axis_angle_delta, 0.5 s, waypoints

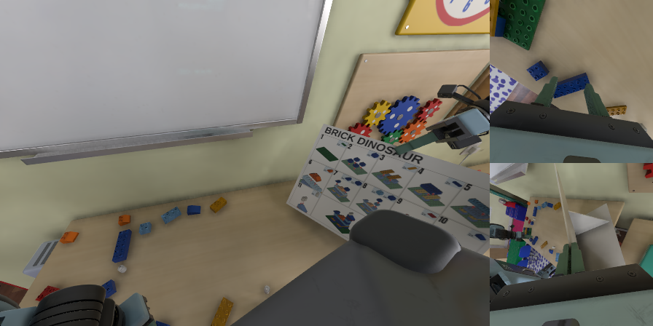R 289 -553 320, 43 59 -68, 32 -81 -49, 3. L 305 151 62, -1 0 -100, 25 -97 0, 52. Base. Camera 178 -40 565, 67 -36 -65, -47 -88 0

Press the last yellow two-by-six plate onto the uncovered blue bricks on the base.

right position: 0.0 0.0 0.0; rotation: 0.95 0.30 0.01 0.3; gripper: 0.0
left position: -2.6 -7.4 -0.2; rotation: -0.02 0.01 -1.00 32.6
base: 0.0 0.0 0.0
